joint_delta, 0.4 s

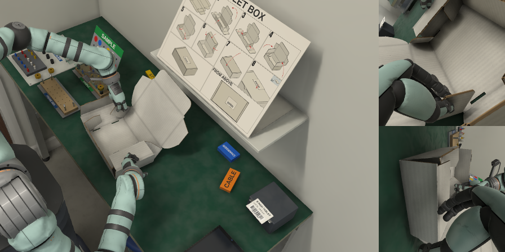R joints 10 31 -30 112 59 -49 -58, 432 -99 72, 69 9 -72, -2 99 11, 48, tips 13 9 104, 18 71 106, 3 69 105. L joints 66 48 -79 71 127 -58 -53, 521 174 67, 5 11 -99, -2 99 10, 0, tips 11 -34 104, 18 -42 104, 1 -46 105. Torso joints 298. Base. Camera 11 -763 1216, 45 47 -76, 77 -63 6

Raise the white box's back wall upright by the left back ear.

R499483502489462482519485t500500500i500477493m500500500 L488553447642303710676500t506470481i498520489m503513493 B500500500
